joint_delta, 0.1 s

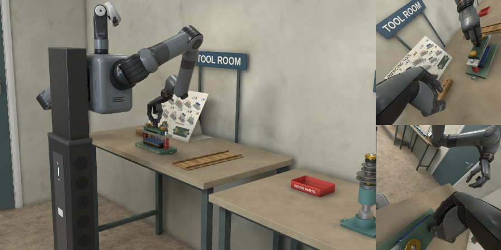R joints 116 35 -131 107 7 26 74, 398 89 958, 0 0 -100, -37 93 0, 17, tips 16 27 124, 25 60 125, 6 62 124, -13 40 59. L joints -26 47 36 140 75 -83 -11, 378 387 1016, 0 0 -100, -89 46 0, 18, tips 17 -29 124, 25 -64 125, 6 -64 125, -13 -40 67. Torso joints 685. Base. Camera -890 -1736 1393, 62 75 -20, 77 -64 1

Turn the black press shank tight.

R498549512618565259618485t502512497i499493498m500496498r500500498 L500501499499500500500499t500501500i500500500m500500500r500500500
